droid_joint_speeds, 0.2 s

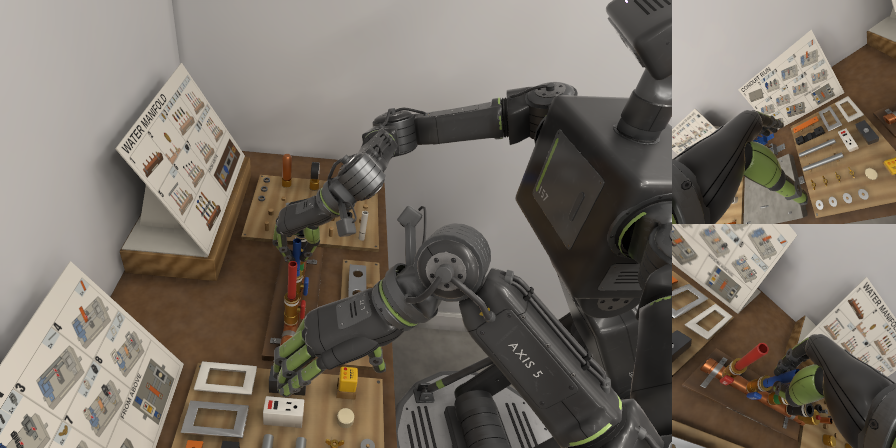R joints 69 18 -70 94 33 -96 70, 554 -45 973, 0 -6 -100, 99 -13 1, 7, tips 14 33 124, 23 54 125, 6 57 126, -10 43 56, -22 42 50. L joints 74 59 -50 107 64 -90 39, 519 299 1113, 0 0 -100, -100 0 0, 96, tips 15 12 123, 21 -106 124, 4 -106 125, -13 -107 122, -28 -104 102. Torso joints 451. Base. Camera 584 650 1635, -11 -76 -64, -99 8 8

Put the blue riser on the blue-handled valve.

[-0.03, 0.01, -0.01, -0.01, -0.02, 0.04, 0.00, 1.00, 0.000, 0.000, 0.000, 0.000, 0.000, 0.000, 0.000, 0.000, 0.000, 0.000, 0.000, 0.000, 0.000, 0.000, 0.000, 0.00, 0.00, 0.00, 0.00, 0.00, 0.00, 0.00, 0.00, 0.000, 0.000, 0.000, 0.000, 0.000, 0.000, 0.000, 0.000, 0.000, 0.000, 0.000, 0.000, 0.000, 0.000, 0.000, 0.000, 0.000, 0.000, 0.00]
